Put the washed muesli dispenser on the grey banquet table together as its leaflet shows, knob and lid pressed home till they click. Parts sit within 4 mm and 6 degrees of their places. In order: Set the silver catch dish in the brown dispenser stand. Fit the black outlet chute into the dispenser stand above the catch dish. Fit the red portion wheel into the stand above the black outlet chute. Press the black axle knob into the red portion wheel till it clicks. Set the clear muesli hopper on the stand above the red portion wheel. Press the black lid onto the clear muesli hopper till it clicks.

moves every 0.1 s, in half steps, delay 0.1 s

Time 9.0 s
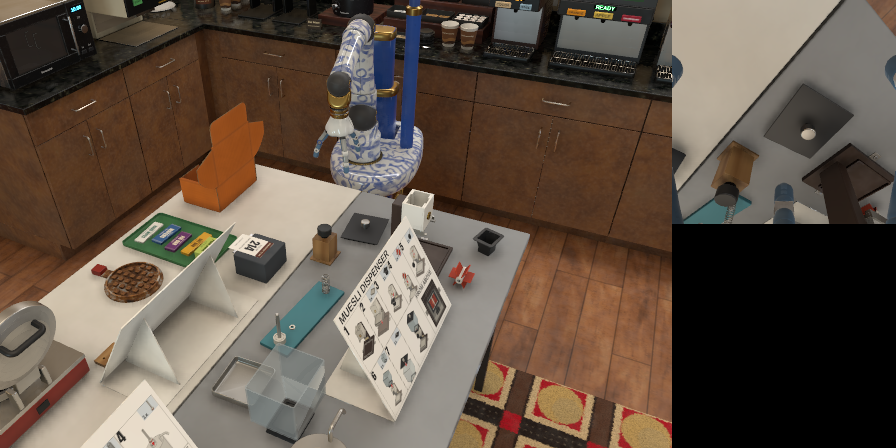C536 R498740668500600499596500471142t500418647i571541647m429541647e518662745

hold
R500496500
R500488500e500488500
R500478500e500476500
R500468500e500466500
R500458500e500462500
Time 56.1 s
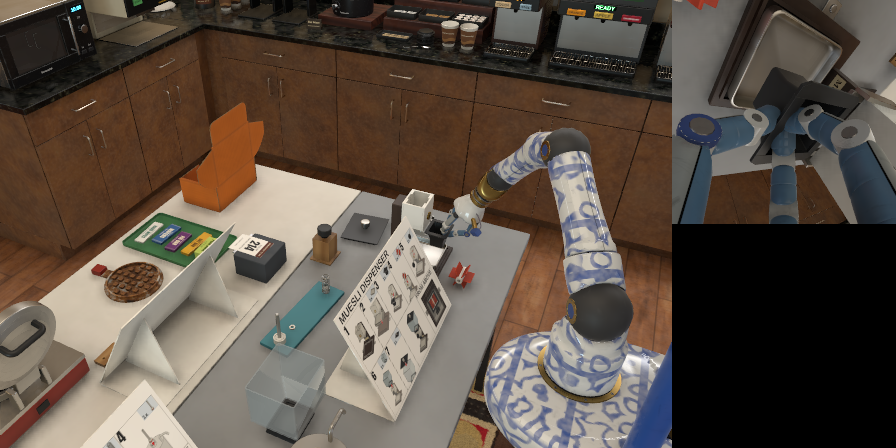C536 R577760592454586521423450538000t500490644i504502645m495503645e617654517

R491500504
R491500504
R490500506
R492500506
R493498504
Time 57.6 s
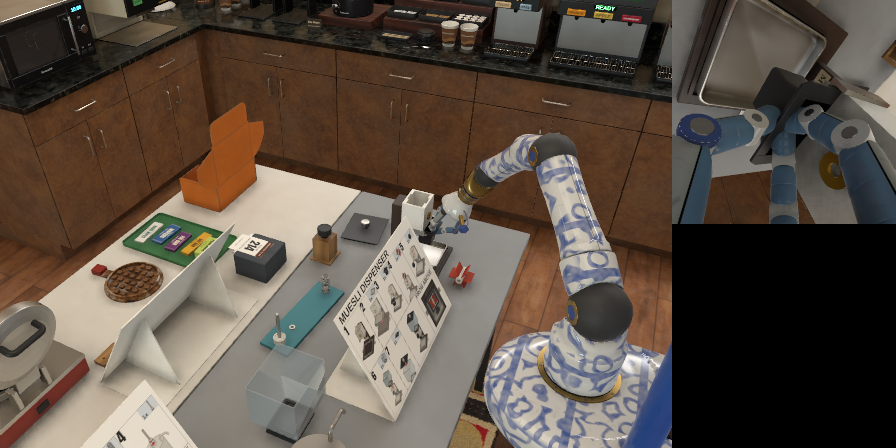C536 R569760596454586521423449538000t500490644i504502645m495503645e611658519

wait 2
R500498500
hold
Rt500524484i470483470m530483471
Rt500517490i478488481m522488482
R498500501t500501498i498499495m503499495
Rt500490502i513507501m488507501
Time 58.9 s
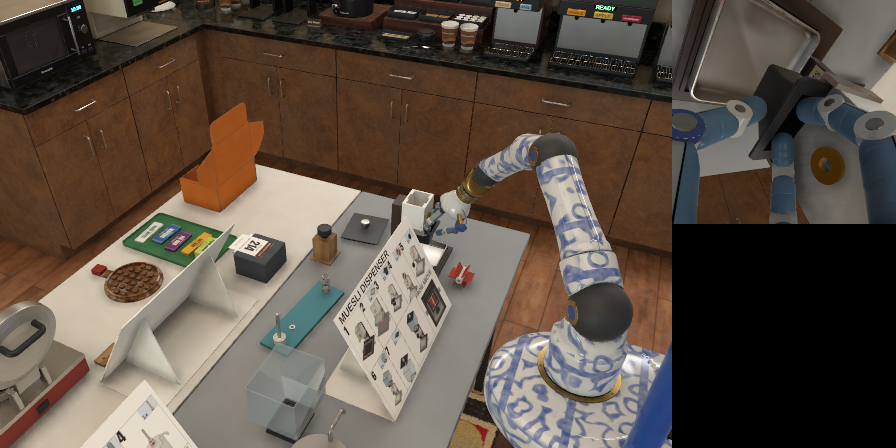C536 R569758597452585523424447537027t500477647i518510647m482509646e613656519

R509488498504500509500t500501500i502502500
R512494495504500509500i500500501
R518498492504500509500i499500500m500501500
R521500489503500511500i499499500m501499500
R521502489505500512500
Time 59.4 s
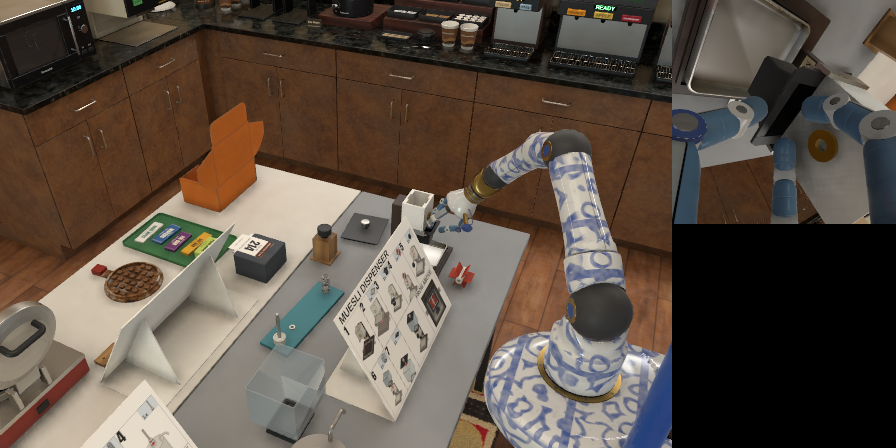C536 R571756596446580526428440535030t500478647i520512647m479513647e619655518

R523504489505500512500
R524504487505500512500m501499500
R521506489506500510500
R518512492504500507500
R512520495
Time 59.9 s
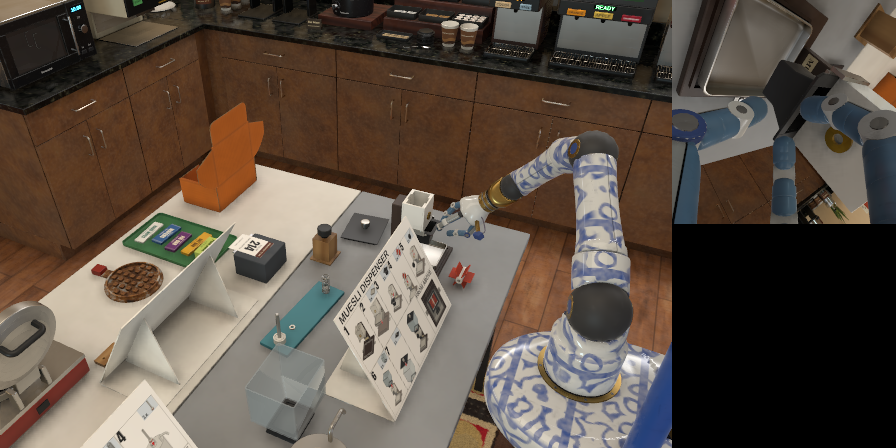C536 R578757592438572531435431532028t500478647i519511647m481511647e635657517

R502520499501500502500
R491516502
R486508507
R482500508
R479498509
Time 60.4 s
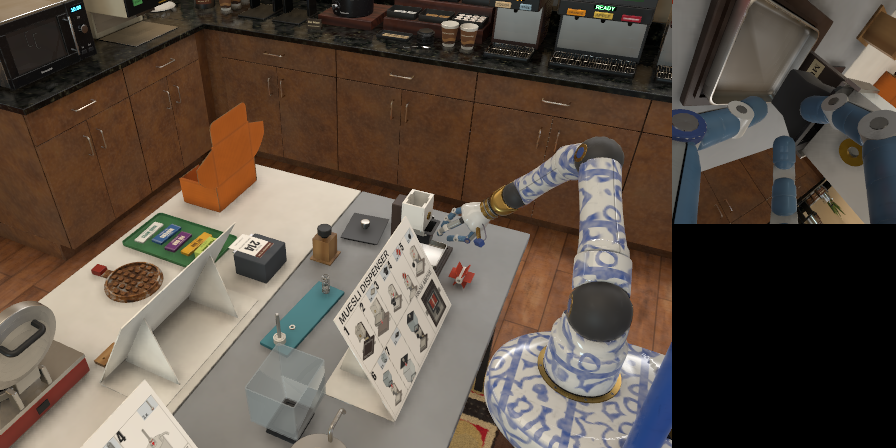C536 R576761593437571531436429531028t500478647i519511647m481511647e635660519

R479498511
R479500511
R477500511
R477500511
R481498510
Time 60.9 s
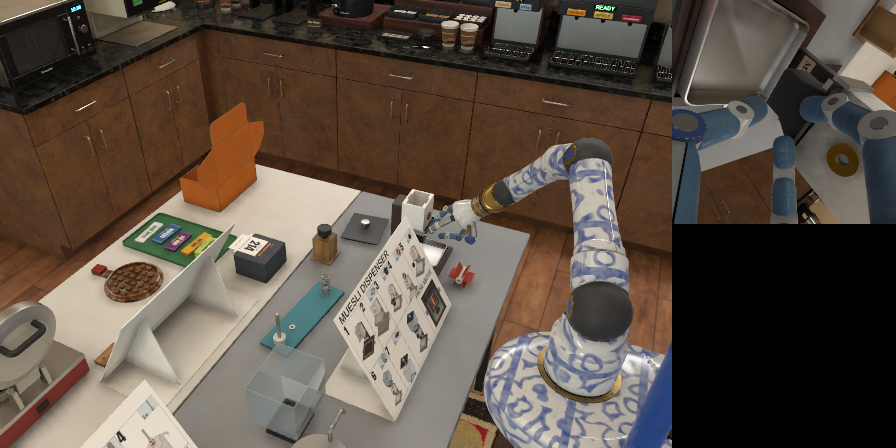C536 R571761596437571531436430531028t500478647i519511647m481511647e631661521

R490498506
hold
hold
R512494493i499502501m499503501
R529486484498502500500
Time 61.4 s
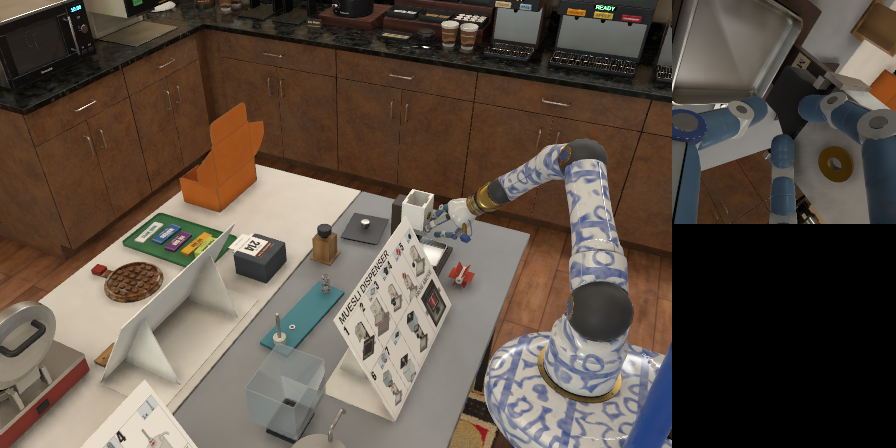C536 R568760597437571531436429531027t500478647i519509646m482509646e629662521

R533484481494508501500i500501500m499501500
R526486479487514501500
R522486479482520500500
R520486476480524499500
R516486475478528499500
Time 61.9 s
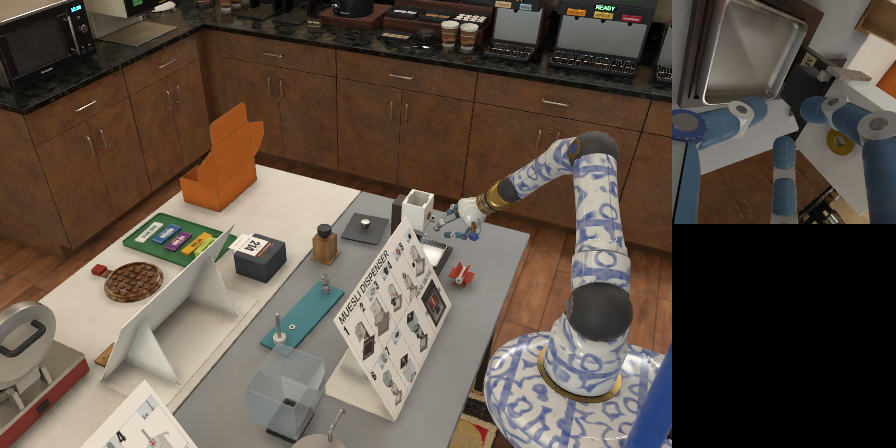C536 R576757592440573531440433544028t500478647i519511647m481511647e631655517

R514488475478528499500
R514490475478528497500
R514492477478528497500
R512492476480530497500
R512492476480530497500
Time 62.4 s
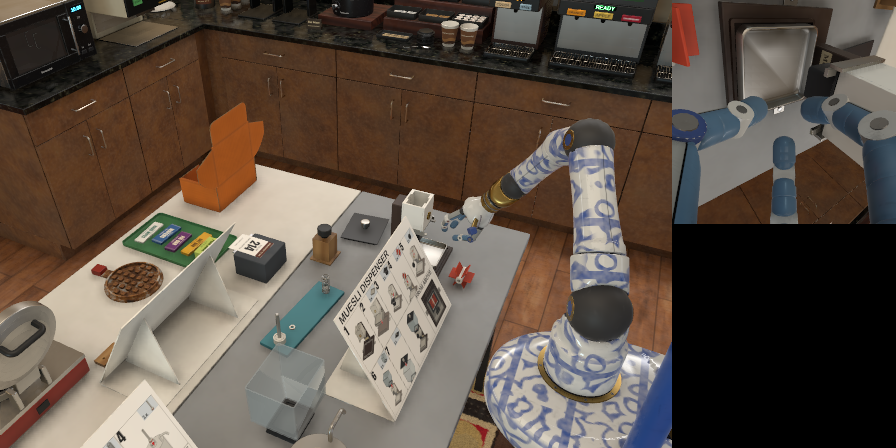C536 R581754584450581531458446573029t500478647i519511647m481511647e623643510

R512492476482530500500
R512494476484532500500
R512494476485532503500
R510494476485532504500
R512496476486532505500
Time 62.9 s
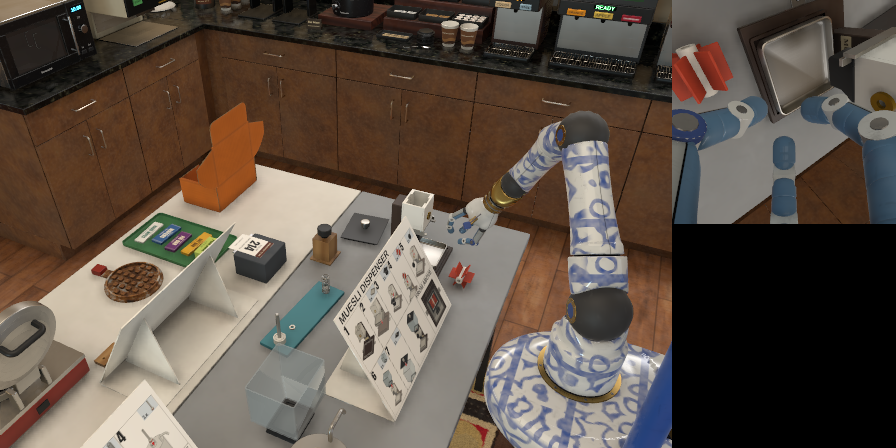C536 R584752578458585531481458589029t500478647i519511647m481511647e618638505

R511498474486532505500
R511500472488532507500
R512502474490532508500
R512504474489532510500
R511506472489532512500
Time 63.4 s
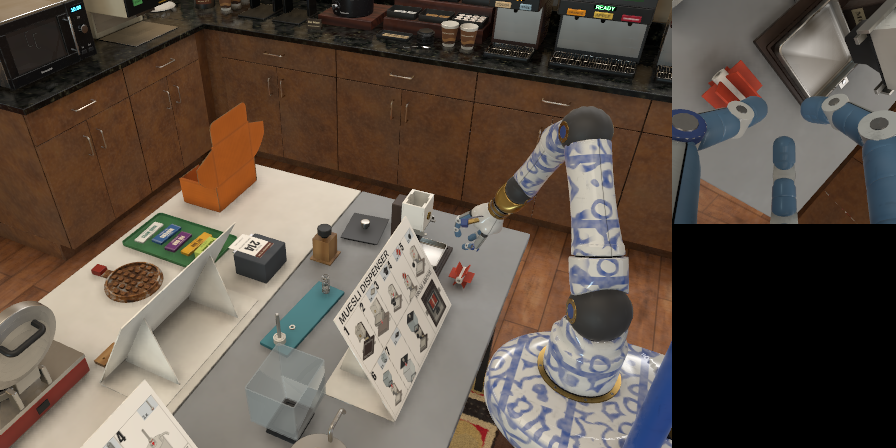C536 R588752571462586534516470594029t500478647i519511647m481511647e619633500

R511510472491532512500e518494492
R511514472491532512500
R511518474491528510500
R510518476492526508500
R507518481494520507500
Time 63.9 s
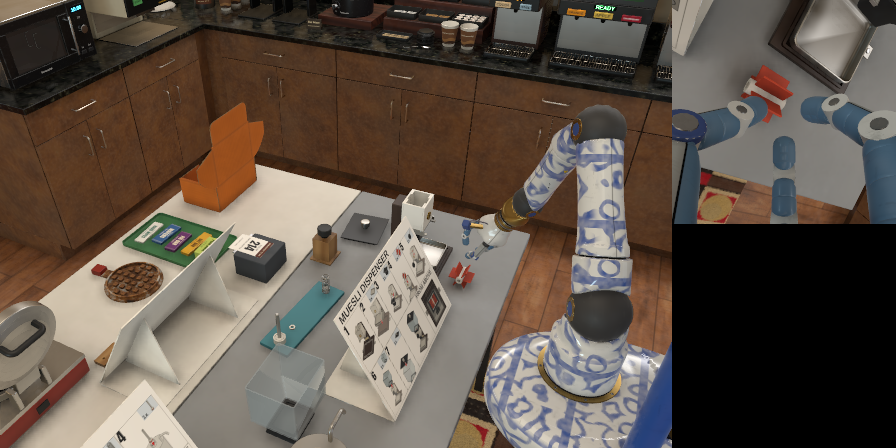C536 R591755563464585538546481587029t500478647i519511647m481511647e624633499

R506518485495514505500
R504512493497508503500
hold
hold
hold
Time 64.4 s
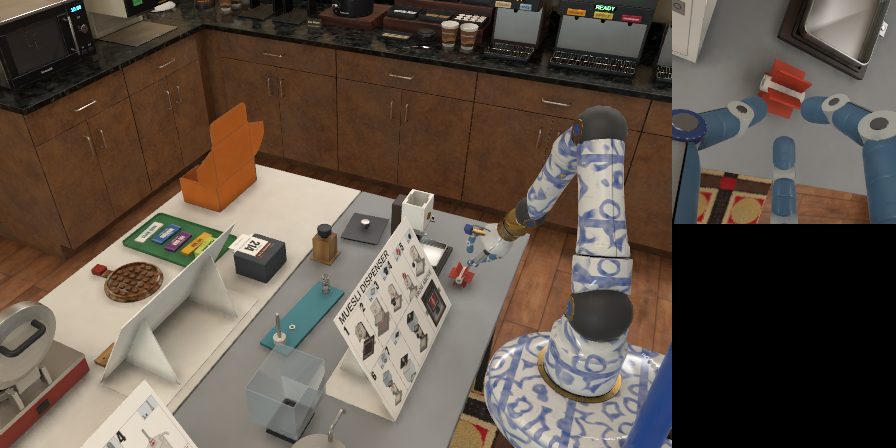C536 R592759561464585539555485583029t500478647i519511647m481511647e624633500

Rt500483500i497498500m503498500
Rt500481501
Rt500480501i498498500
Rt500480499
hold
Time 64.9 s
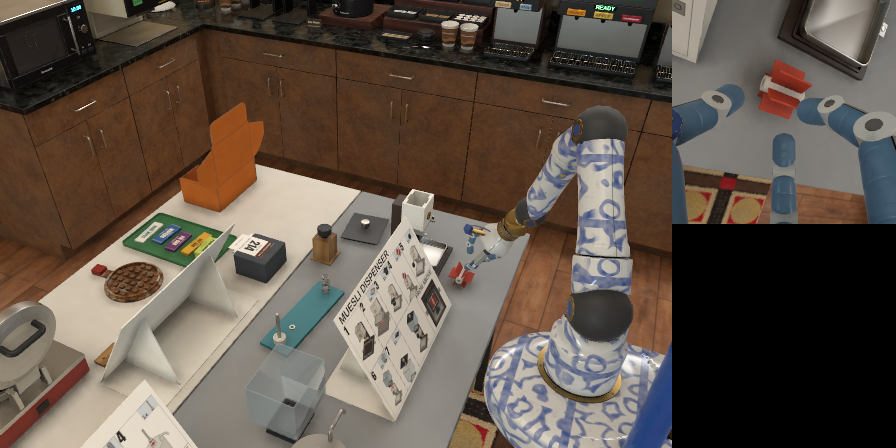C536 R592758561464585539554485583040t500455648i517510647m483510647e624633500

Rt500491499
hold
hold
hold
R503514505
R505532512499498498500
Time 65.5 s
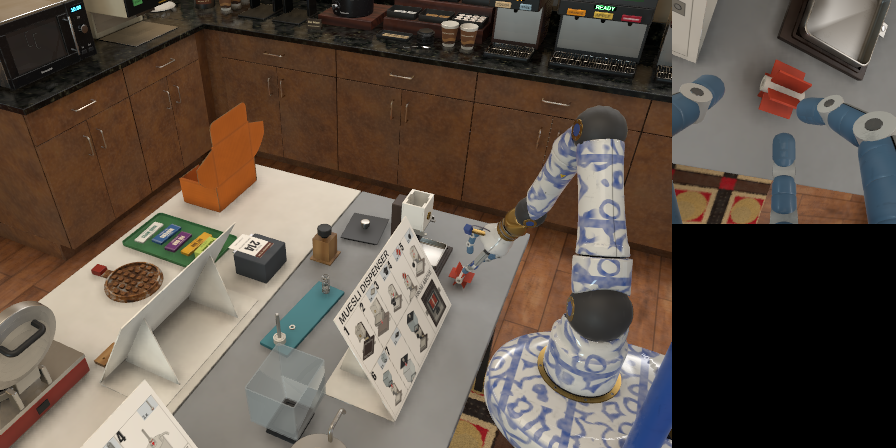C536 R592759561464585539554485583046t500446647i517509647m484509647e624633500

R508546518
R507554522500498500500e498544543
R499554522e494546542
R492550523500498498500e485544537
R489540518e485534527
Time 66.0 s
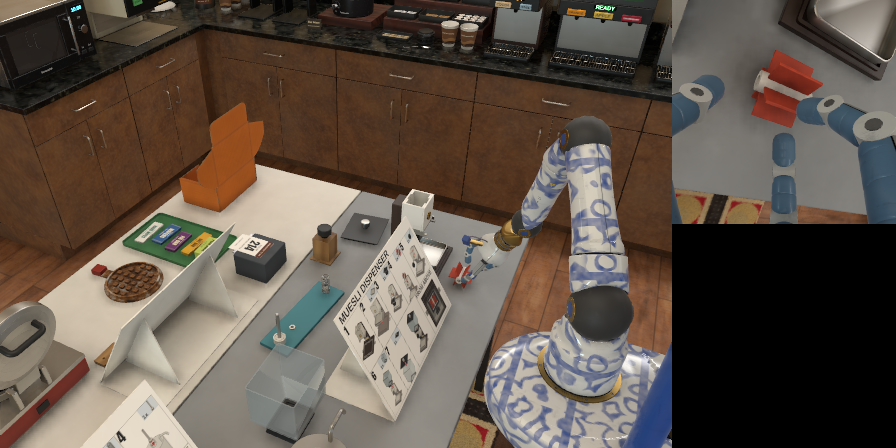C536 R592773566464586537552486584046t500446647i517509647m484509647e623644510

R491528512
R495514505
hold
hold
Ri492496500m508495500
Ri487493495m513493495
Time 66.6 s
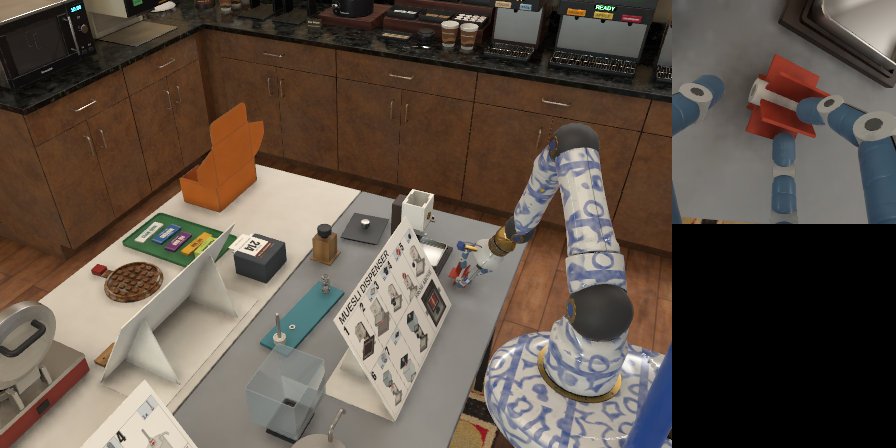C536 R591778569465586537552485584046t500446647i517509647m484509647e620650515

Ri486492495m514492494
Ri488493494m512493494
Ri486493492m514493492
Ri485494491m515494491
Ri485496491m515497491
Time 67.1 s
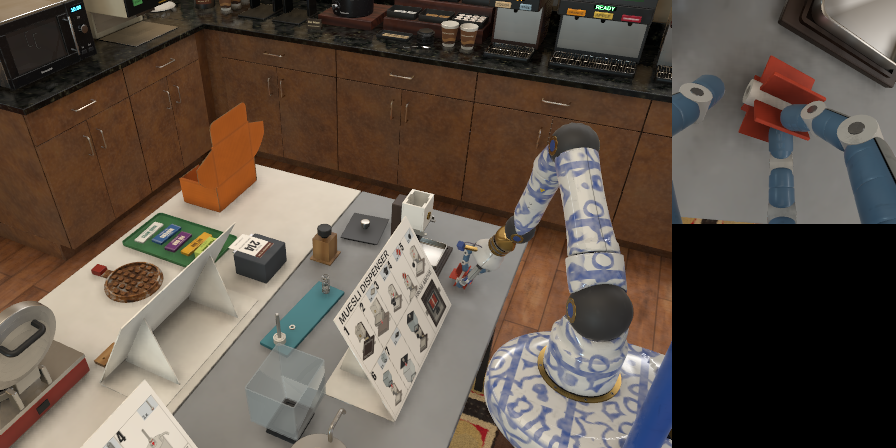C536 R591778569465586537552485584030t500446647i507501644m493501644e620649515

Ri486498492
Rm514499492
hold
hold
R500482500
R500464498
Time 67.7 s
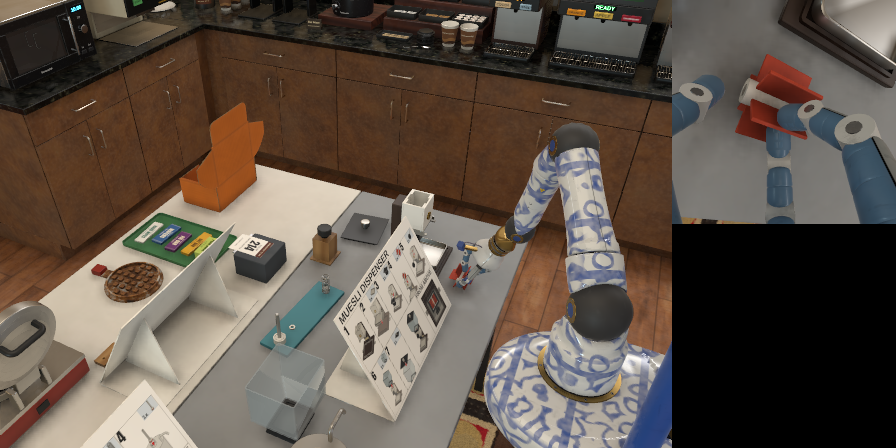C536 R591777569465586537552485584029t500446647i507499643m493499643e620649515

R503456486503494497500
R504450476504484493500
R502444466504476491500
R502442459505472489500e520450451
R497440460505470489500
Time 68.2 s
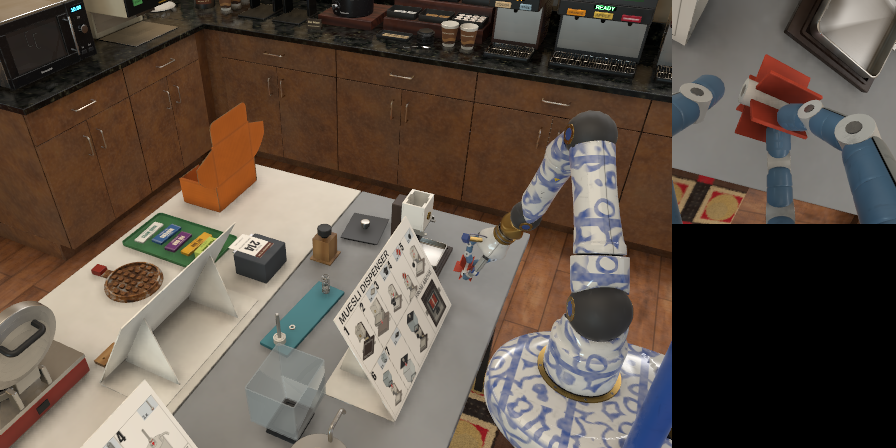C536 R591764563465587536539479590029t500446647i507499643m493499643e623639506

R496440466505468489500
R493442469507466489500
R491442471507466489500
R492442473507466489500
R490440475507466489500
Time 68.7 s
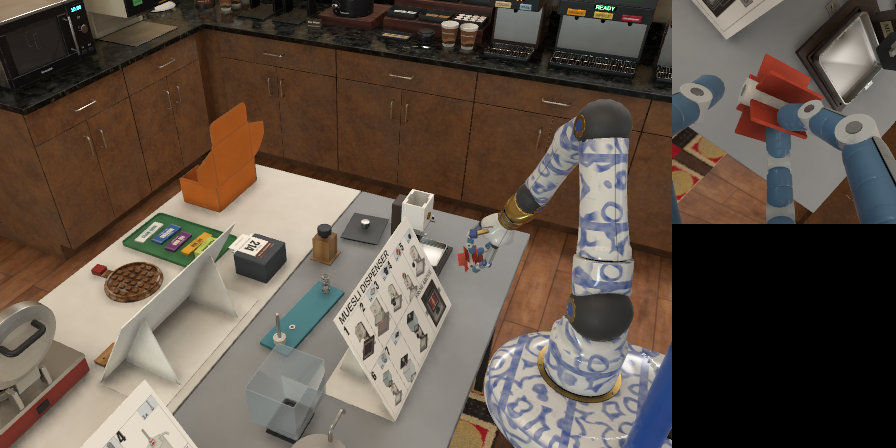C536 R590747554464588531508470595029t500446647i507499643m493499643e620626491

R489436477507468489500
R487434478505468489500
R484434480504468491500
R486436482504472493500
R487444486504480493500
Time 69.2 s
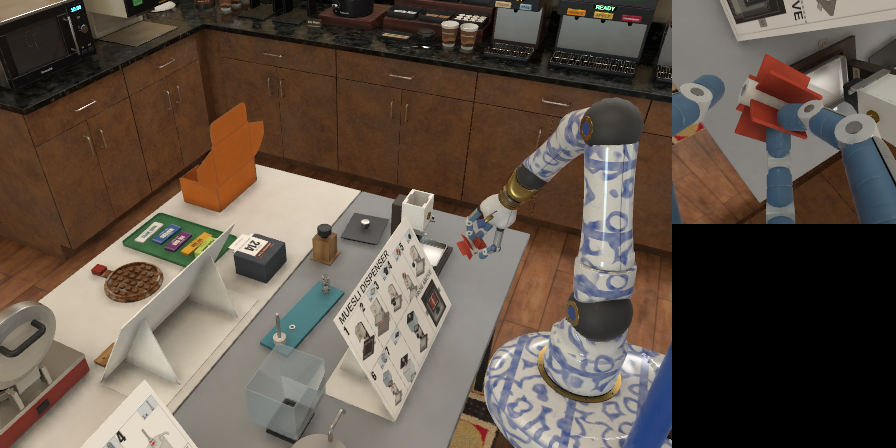C536 R586729547464590526476465590029t500446647i507499643m493499643e616618474

R490456489501486494500
R493476494501492496500
hold
hold
R502500500498500501500
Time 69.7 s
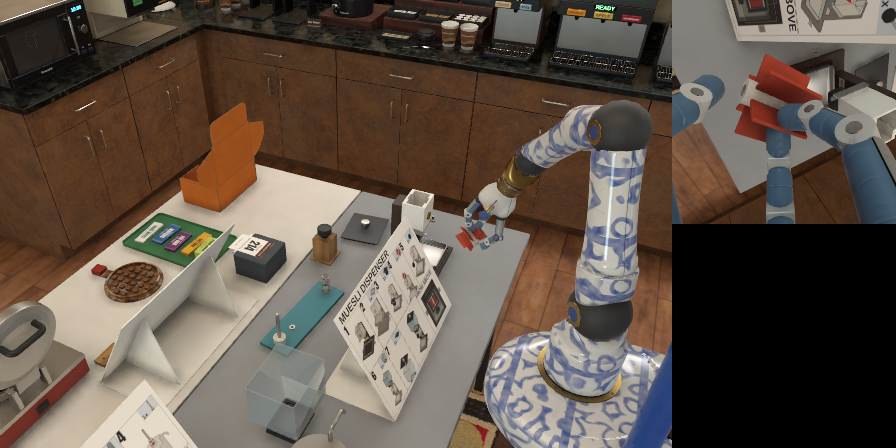C536 R584722545466591524467464587029t500446647i507499643m493499643e615615466

hold
R500498502500500500500
hold
R500500500
hold
B503494500
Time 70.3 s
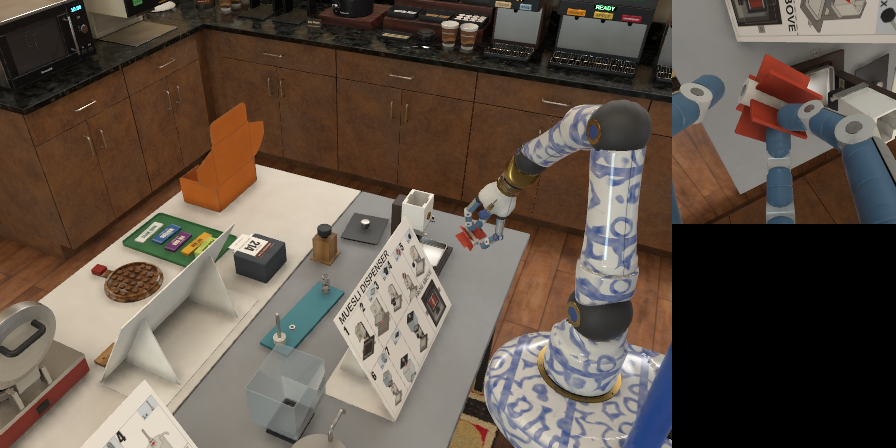C536 R584721545465591524467465587029t500446647i507499643m493499643e615615467

B507483500
B511472500
B516462500
B520454500
B522448500
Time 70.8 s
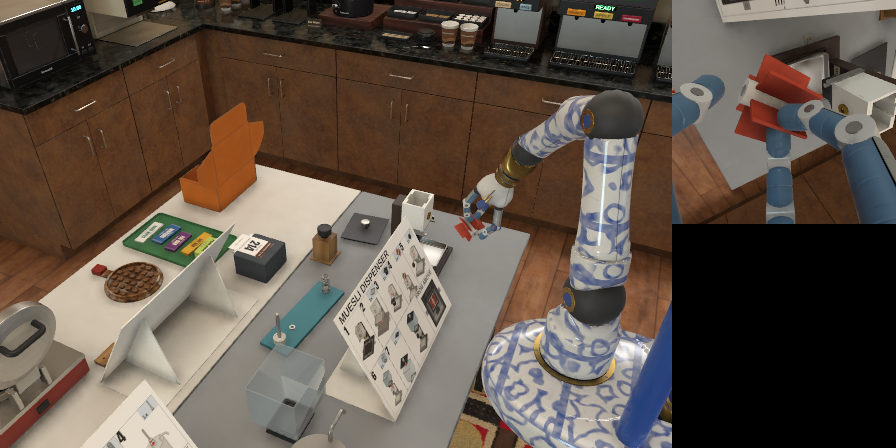C536 R585721560465591524467464587029t500446647i507499643m493499643e616615485

B523444500
B524443500
B523445500
B522449500
B519455500
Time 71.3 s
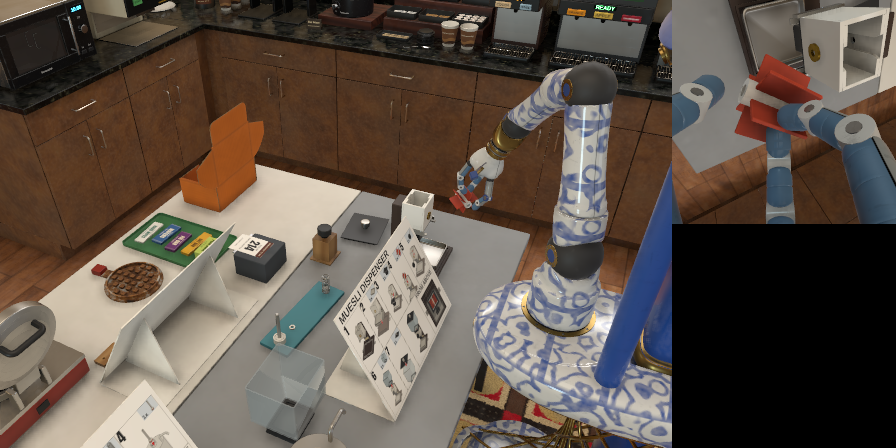C536 R587722591465591523467465588029t500446647i507499643m493499643e618615512

B515463500
B511473500
B507485500
R499498496
hold
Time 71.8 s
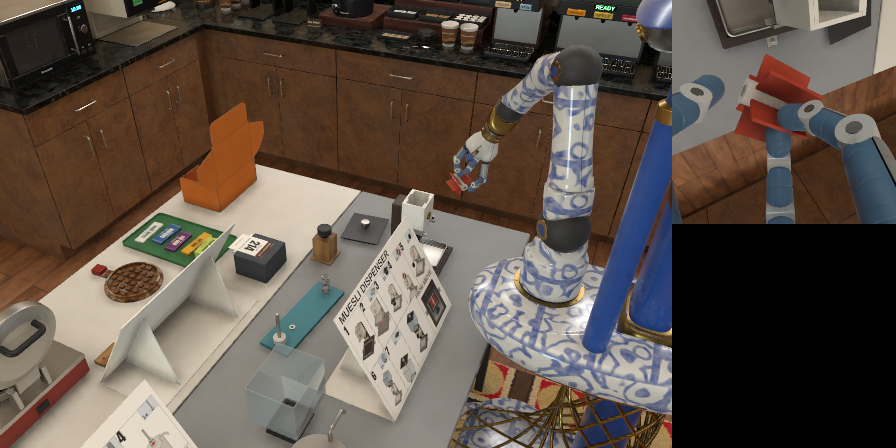C536 R588722610465591523467465588029t500446647i507499643m493499643e619615531

hold
hold
hold
hold
hold
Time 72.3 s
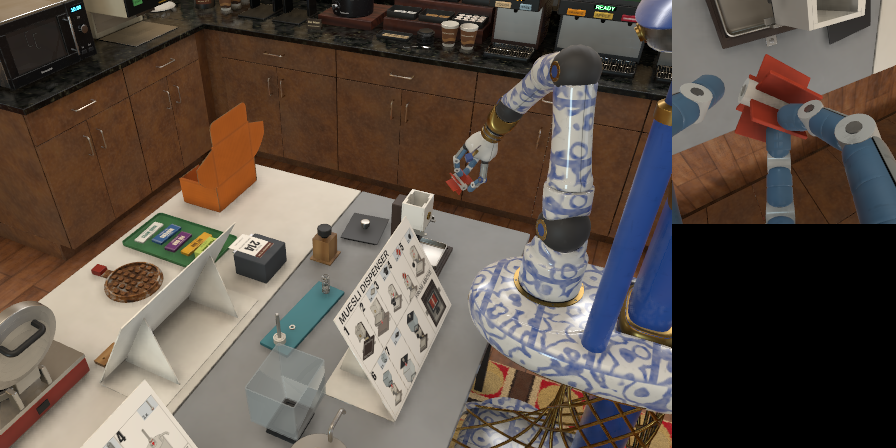C536 R588722610465591523467465587029t500446647i507499643m493499643e619615531

hold
R488490497500494498500
R475482494501488494500
R465480491502482490500
R461478491503476488500
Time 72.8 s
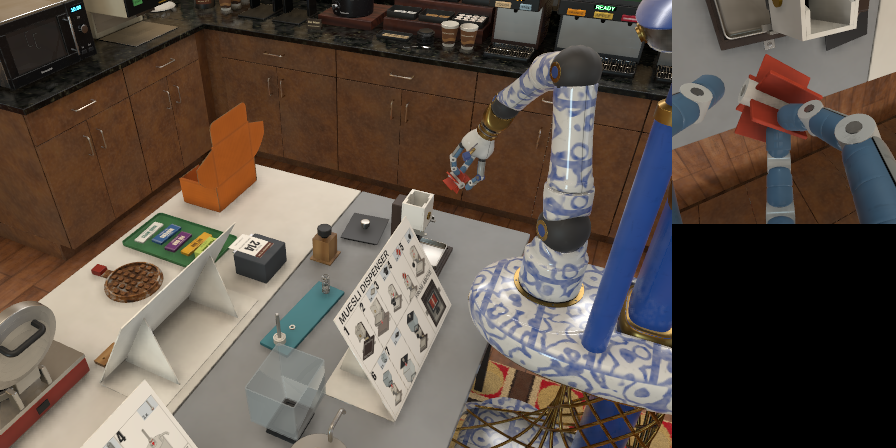C536 R583719608467592522458465584029t500446647i507499643m493499643e618615530

R459478490501472486500
R457480490502470484500
R457482490502468484500
R457486490499468485500
R455492489499468485500
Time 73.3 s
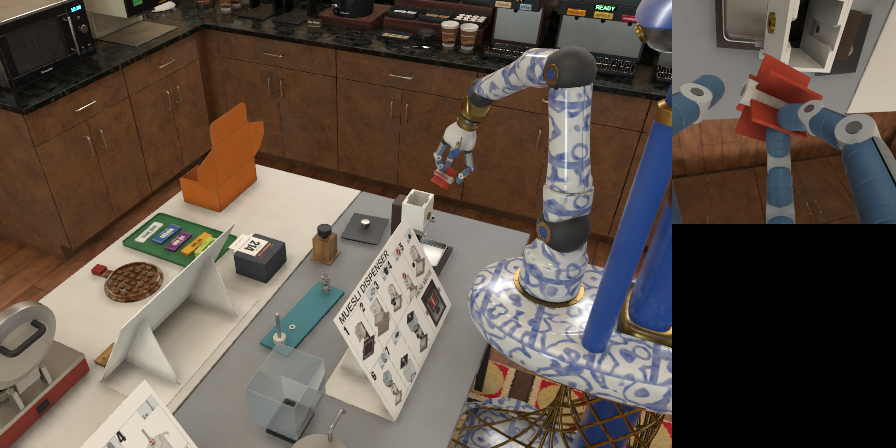C536 R573714606475596516434471569029t500446647i507499643m493499643e615615529

R453496489499470485500
R453500489499472487500
R457506492498474489500
R465512493499478494500
R471514493499484496500
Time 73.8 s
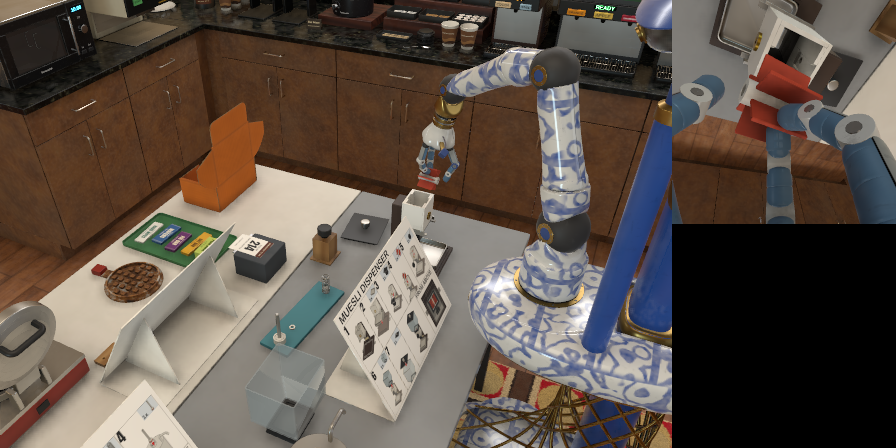C536 R560715602484598509414482547029t500446647i507499643m493499643e608618535

R483508496
R494502499500498500500
hold
hold
hold
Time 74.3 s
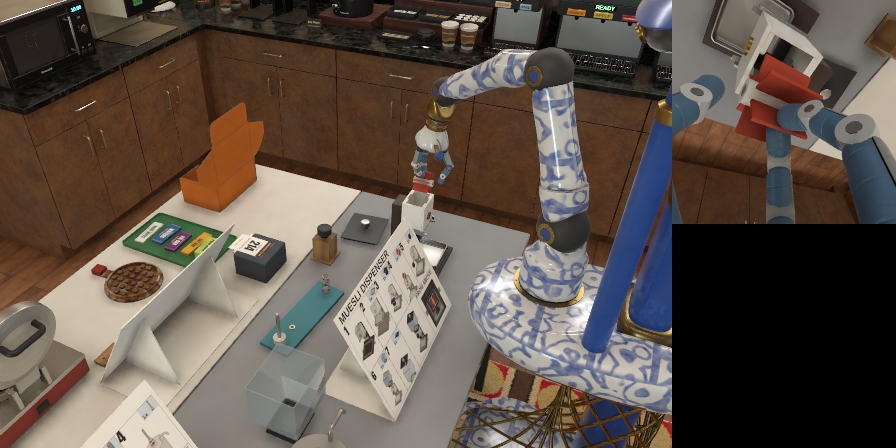C536 R558716602484598508412483544029t500446647i507499643m493499643e607618536

hold
R500500500
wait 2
R495512503500496500500
R490522506498494501500
R488528507498496501500
R491530504498496501500
R494526501
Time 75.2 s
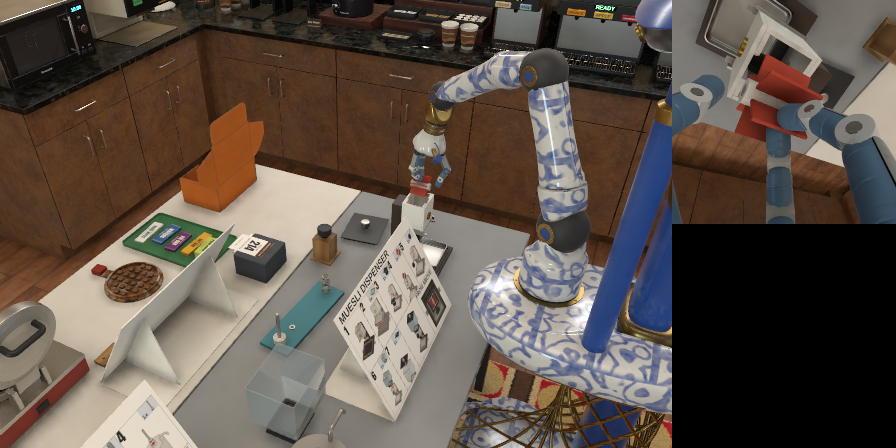C536 R556720603484598506411483542029t500446647i507499643m493499643e605620540

R498520500500500500500
R500510500
hold
R500500500
hold
hold
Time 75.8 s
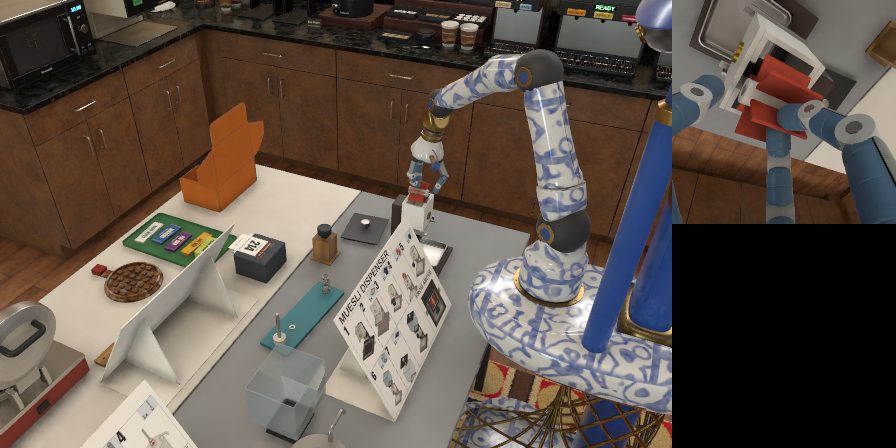C536 R555725603483598505410483541029t500446647i507499643m493499643e604621542

R500504500
R500508500
R500510500
R500510498
R500510498
R500510500
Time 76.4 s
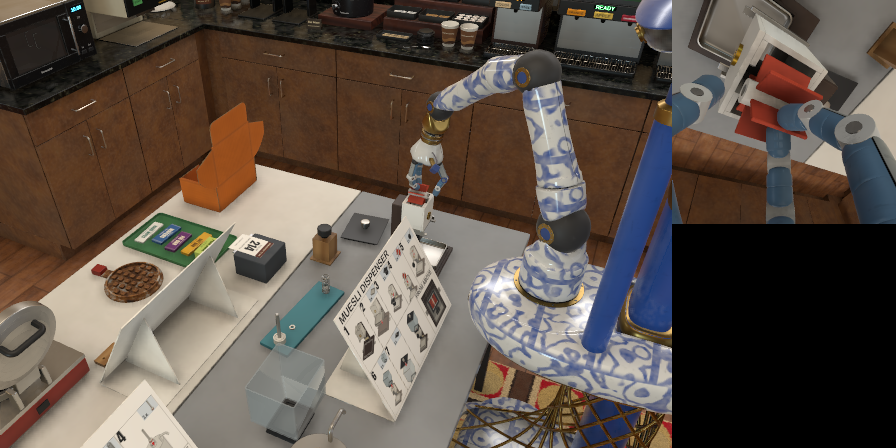C536 R555727603483598505410483541029t500446647i507499643m493499643e603622543

R500510500
R500510500
R500512500
R500500500
R500492502
